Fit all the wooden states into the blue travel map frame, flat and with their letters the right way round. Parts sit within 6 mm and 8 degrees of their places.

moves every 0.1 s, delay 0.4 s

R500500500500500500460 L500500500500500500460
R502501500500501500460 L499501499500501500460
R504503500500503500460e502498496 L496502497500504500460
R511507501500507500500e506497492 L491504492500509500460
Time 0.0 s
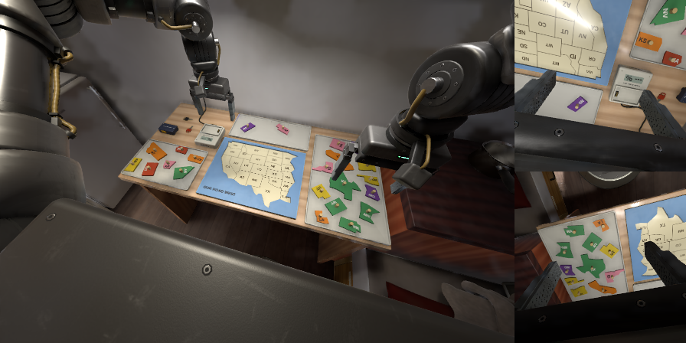C556 R556579297500600500404500527110e616498282 L464598377500600500404500527110e416512341

R519511503500512500460e511498488 L484507487500515500460
R529518505500519500460e518502485 L476512480500523500460
R538524507500525500460e525511485 L469516473500531500467
R547529508500530500464e532521484 L462520468500538500500
R553533509500534500500e533522481 L456523464500544500500
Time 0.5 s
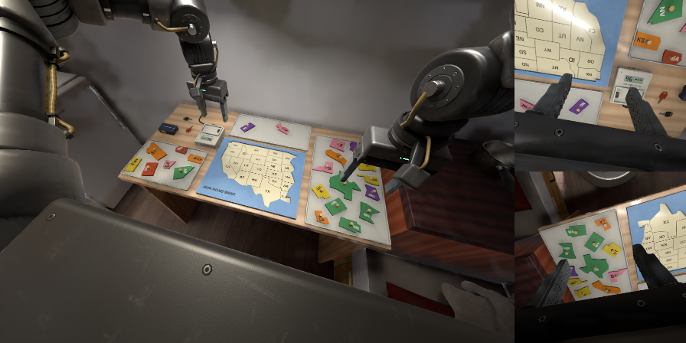C556 R559581298500600500405500532075e616497281 L462599375500600500406500534064e415512340

R557536510500537500500e533524479 L453524461500547500500
R558536510501538499500e532528479 L451525459500548500500
R558536510501538499500e530533481 L453524460499546500500
R558537510500538499500e528533481 L455523462499545500500e452530472
R558537510500537499500e524531482 L459521466500541501500
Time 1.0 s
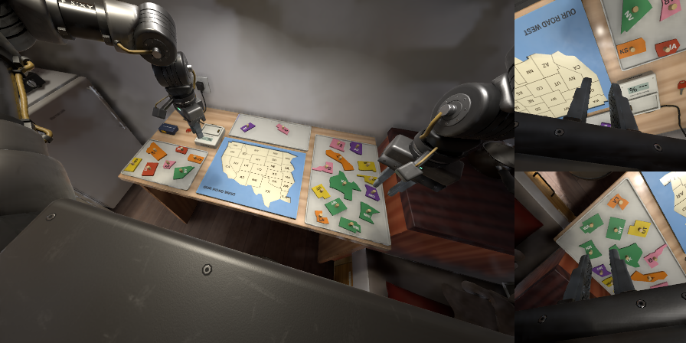C556 R579594301499600499429500571025e628503273 L445608361500600500440500580024e397515335

R556535510500536499500 L464519470500536501500
R550531509501532499500 L471515476500530501500
R544527508501529500500 L477512480500524500500
R536522507501523500500 L484508486500516500500
R528517506501519499500 L490505492500510500500
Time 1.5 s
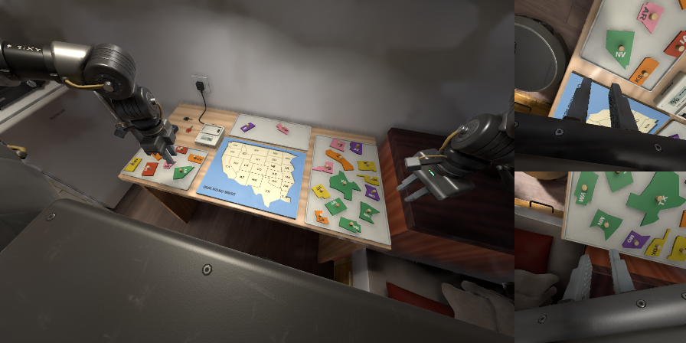C556 R606611306500600499484501599025e642518264 L424619343500600500509500600024e374526322

R519512504500513499500 L495502496
R512508503500508499500
R506503502 L499500500
R502501500501501500500
hold
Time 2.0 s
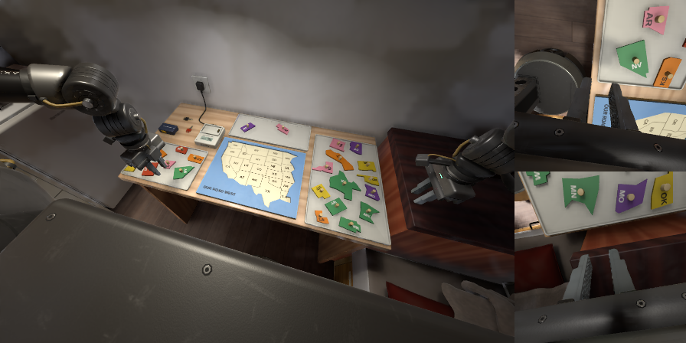C556 R624622309500600500525500597025e648528259 L415624336500600500539500592024e364533313

hold
hold
hold
L500501500
R500500500e500500502 Le502495503
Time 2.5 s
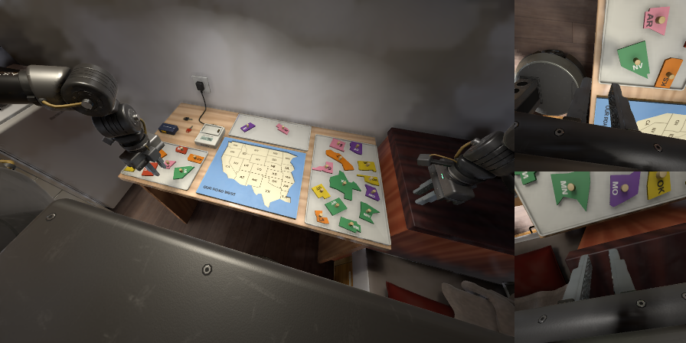C556 R627624310500600500529500596025e649530258 L415624336500600500539500592024e363534312

R500501500e500498503 L500501500500501500500e502492504
Re500495504 Le503490505
Re499493505 L500501499e503490505
Re499491505 Le503488505
Re499491505 Le503487506
R500500500500500500500e499490506 Le504487506
Re499490506 Le504487506
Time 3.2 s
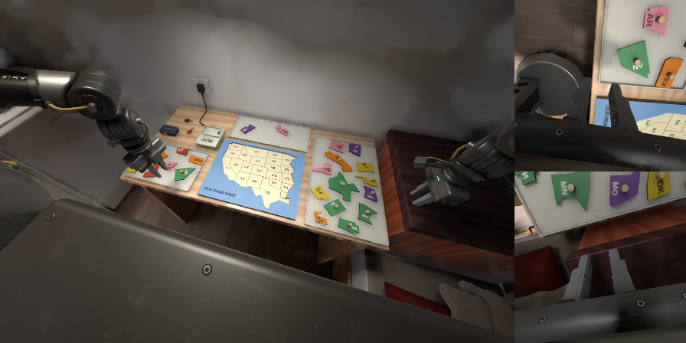C556 R627627310500600500529500596025e649532259 L415627336500600500539500592024e364534313

Re499491506 Le504488506
Re499490505 Le504487507
Re499490505 Le504488506
Re499492504 L500499500e504489505
R500499499e499494503 Le502491503
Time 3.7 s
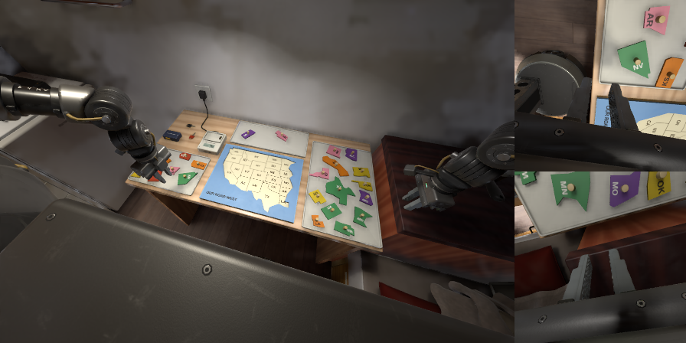C556 R627637310500600500529500596025e649537261 L415637336500600500540500592024e366538316

Re499495502
hold
hold
hold
hold
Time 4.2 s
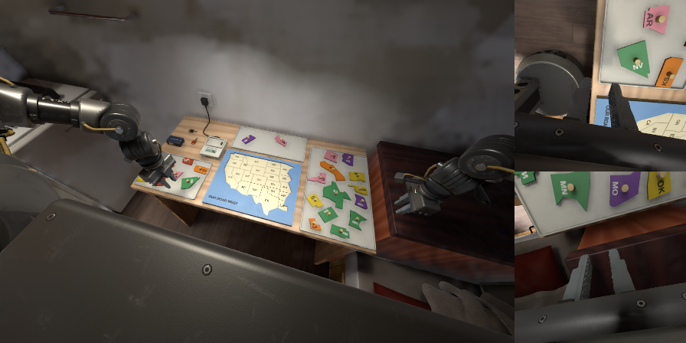C556 R627647310500600500529500596025e648543264 L415647336500600500540500592024e367543319

hold
B500500503
B500500512
B500500525
R499499501 L499500499 B500500538
R498499502 L498500499 B500500549
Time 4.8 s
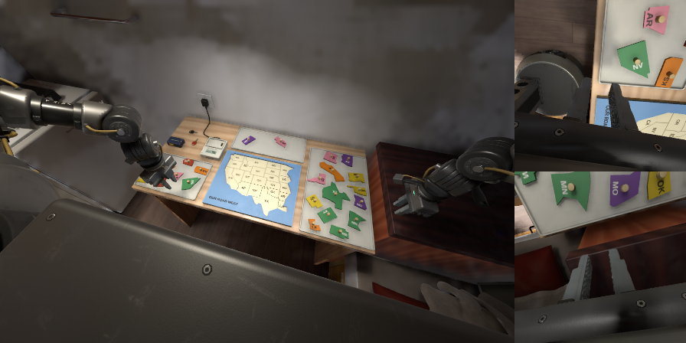C556 R627648310500600500529500596025e648543264 L415648336500600500540500592024e368543319

L498500499500499500500 B500500558
B500500567
L499500500 B500500574
R499500500 B500500579
L499500499 B500500581
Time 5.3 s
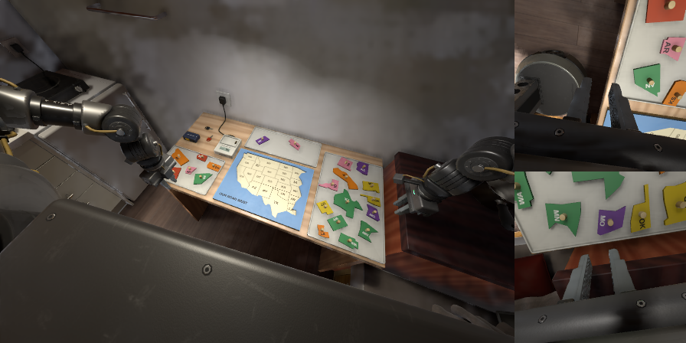C556 R626648310500600500529500596025e649543261 L415648335500600500540500592024e369543322

B500500582
R500499500 B500500581
B500500578
B500500572
B500500566
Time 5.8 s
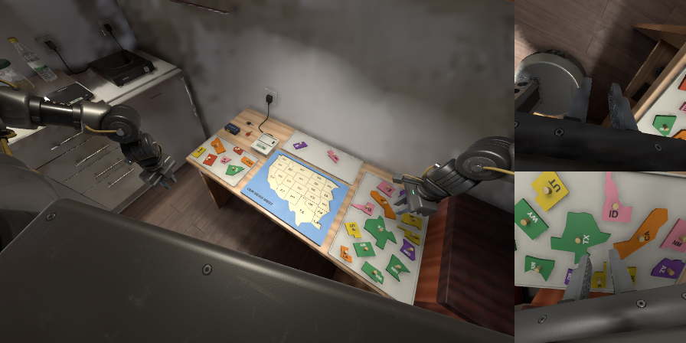C556 R626648310500600500529500596025e649543260 L414648335500600500539500592024e370543322

B500500557
B500500547
R501500499 L501499501 B500500535
B500500523
R502500498 L502499501
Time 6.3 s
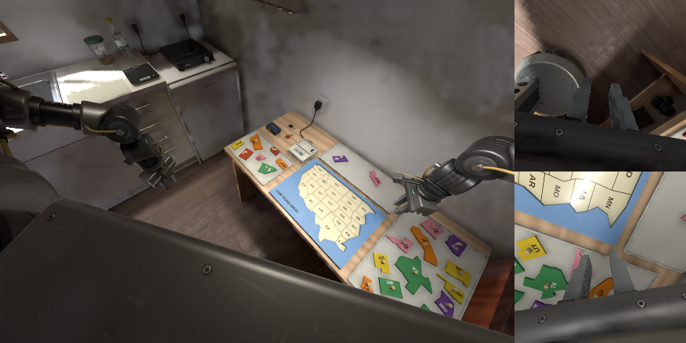C556 R626648310500600500529500596025e649543261 L414648335500600500539500592024e369543321

B506500502
B518500499
R501501501 B532500500
L501502504 B544500500
B554500499
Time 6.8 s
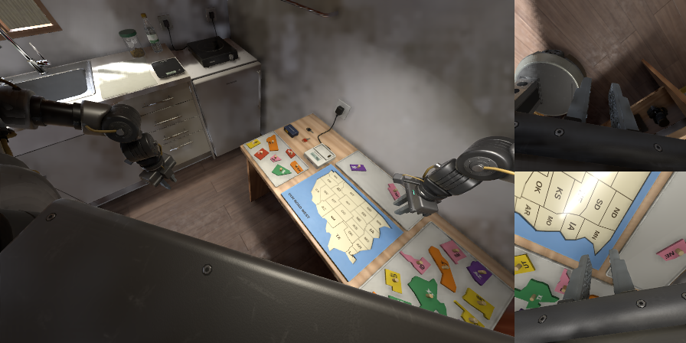C556 R627648310500600500529500596025e648543264 L415648336500600500539500592024e368543319

B562500499
B566500500
B565500500
B563500500
B556500500
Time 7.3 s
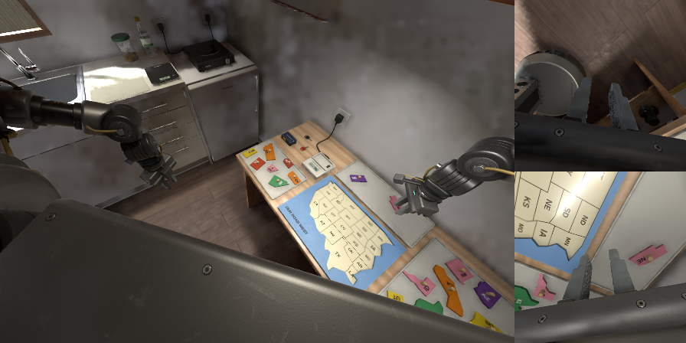C556 R627648310500600500529500596025e647543261 L415648336500600500539500592024e367543316

B547500500
B535500500
B521500500
B509500498
B501500491
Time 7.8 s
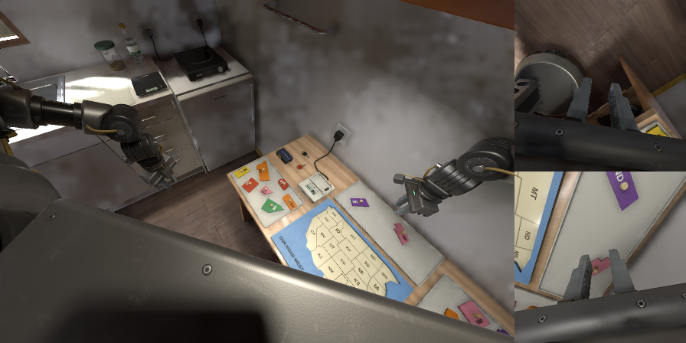C556 R627648309500600500529500596025e647543260 L415648335500600500539500592024e367543316

B499500480
L501500500500501500500 B499500466
R502501500 B500500453
L503500502 B500500442
R502501499 B500500433
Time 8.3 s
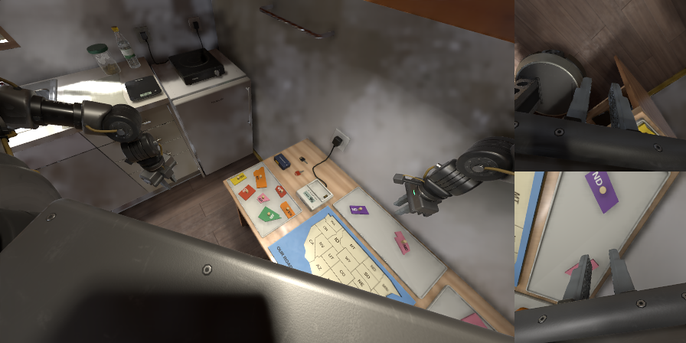C556 R627648310500600500529500596025e648543265 L415648336500600500539500592024e367543318

R501500498 B500500427
L500499499 B500500422
B500500420
R500500500 L501500501 B500500420
B500500421
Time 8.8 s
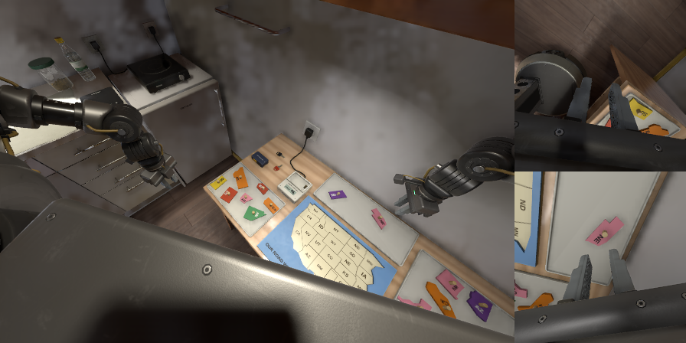C556 R627648309500600500529500596025e647543267 L415648336500600500540500592024e365543316

B500500425
B500500432
L499500499 B500500441
B500500451
R499499501 B500500463
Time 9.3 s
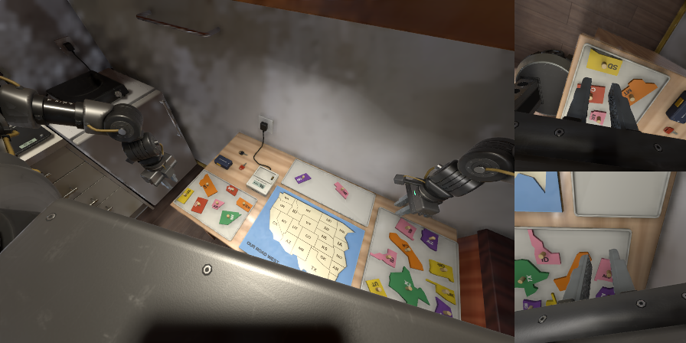C556 R627648309500600500529500596025e647543267 L415648336500600500540500592024e365543316

R499499501 L498500500 B500500476
L498500499 B500500489
R498500501 L498500499
hold
hold
